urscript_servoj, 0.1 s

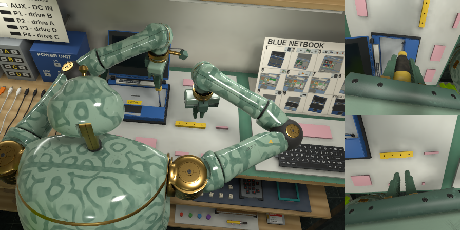R joints 113 66 -78 130 147 -126 100, 411 -272 973, 5 1 -100, 17 -99 0, 13. L joints 113 -15 -70 56 140 -139 28, 512 -118 1018, 1 0 -100, -99 14 -1, 29. Torso joints 206. Base. Camera -251 -205 1842, 60 2 -80, 8 -100 3
servoj([1.9721, 1.1579, -1.3697, 2.2672, 2.5621, -2.1918, 1.7380]) # right
rq_move(225) # right
servoj([1.9664, -0.2654, -1.2279, 0.9784, 2.4454, -2.4345, 0.4804]) # left
rq_move(188) # left
set_torso([0.206])
set_base([0.000, 0.000, 0.0000])

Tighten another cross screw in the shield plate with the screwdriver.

servoj([1.9728, 1.1583, -1.3695, 2.2660, 2.5632, -2.1926, 1.7370]) # right
servoj([1.9701, -0.2763, -1.2374, 0.9610, 2.4403, -2.4297, 0.2608]) # left
rq_move(254) # left
set_base([0.000, 0.000, -0.0001])
